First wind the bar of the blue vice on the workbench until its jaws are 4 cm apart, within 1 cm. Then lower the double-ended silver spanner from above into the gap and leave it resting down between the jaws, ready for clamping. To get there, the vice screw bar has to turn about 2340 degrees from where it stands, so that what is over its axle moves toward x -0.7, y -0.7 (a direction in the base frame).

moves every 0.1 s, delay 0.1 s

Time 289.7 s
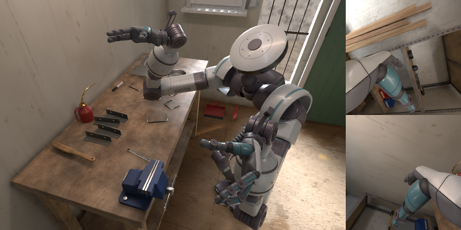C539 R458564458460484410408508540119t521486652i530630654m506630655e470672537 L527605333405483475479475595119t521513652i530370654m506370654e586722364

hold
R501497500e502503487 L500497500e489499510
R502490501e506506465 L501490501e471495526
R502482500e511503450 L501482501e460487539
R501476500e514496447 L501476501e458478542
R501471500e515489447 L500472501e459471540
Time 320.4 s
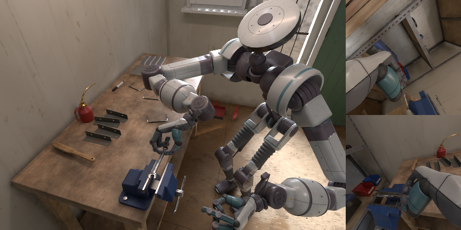C539 R492659391476567430406500533000t525542633i527569636m509556579e474640517 L530670340403504522522501598000t529446600i526440654m508446593e693707378

R502519499504499499500
R501524500e502510501
R500527501498500501500e502514505
R499527500495500502500e502517508
R499529498493500502500e503522508
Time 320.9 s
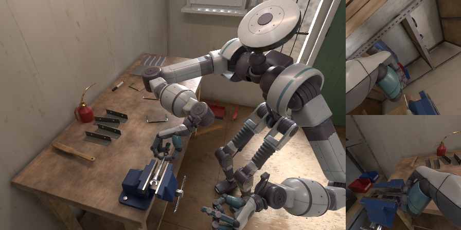C539 R492669391477570432405500533000t525542633i527569636m509556579e475644517 L530670340403504522522501598000t529446600i526440654m508446593e693707378

R497526495491500502500e504520507
R495521489493500502500e504517501
R493513484496500501500e506518494
R494506483t502505498e507519492
R496502487e506516493
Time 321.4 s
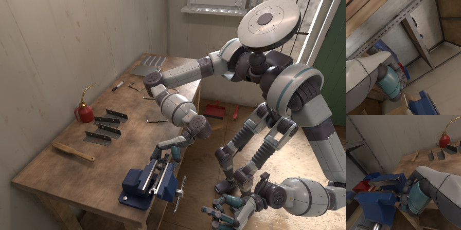C539 R490681387475561425405501533000t525542633i527569636m509556579e477654518 L530670340403504522522501598000t529446600i526440654m508446593e693707378

R498500493e504509496
Re501504499
hold
R500501501
Rt500503499i500497498
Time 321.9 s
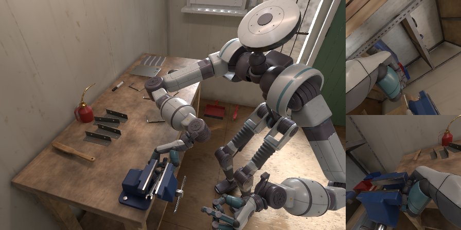C539 R489681383475561425405501532000t526542633i527569636m509556579e479659516 L530670340403504522522501598000t529446600i526440654m508446593e693707378

Rt500501499i500499499
Rt500499500i500501500
hold
Rt500499500i500501500
Rt500498500i500502500
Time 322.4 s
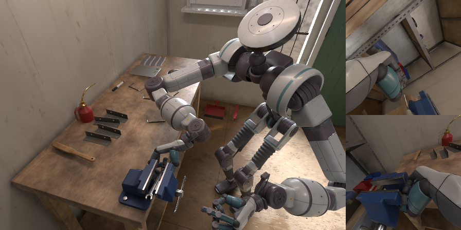C539 R489681383475561425405501532001t526541633i527570636m509556579e479659516 L530670340403504522522501598000t529446600i526440654m508446593e693707378

Rt500496500i500504500
Rt500493500i499508500m500499504
Rt499491500i498511499m500500507
Rt499491501i498511499m500500507
Rt499496500m500500508
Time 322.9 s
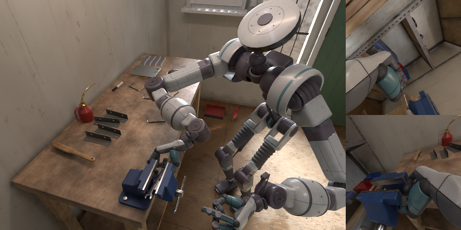C539 R489681383475561425405501532011t525535633i526577636m509555582e479659516 L530670340403504522522501598000t529446600i526440654m508446593e693707378

Rm500500507
R500499501t500502500m500499506
R502492507
R505484515t500501500
R506474523e494487514
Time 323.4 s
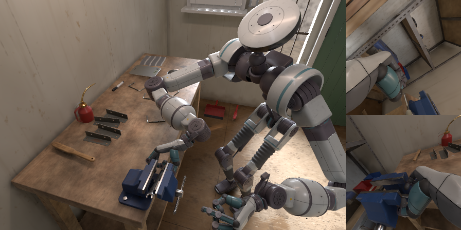C539 R489680384475561425405501533017t524532634i525585635m509554592e479659517 L530670340403504522522501598000t529446600i526440654m508446593e693707378

R506467527e492482517
R502461526e492480518
R499460524e493480516
R496459521e493478515
R496461519e494479514
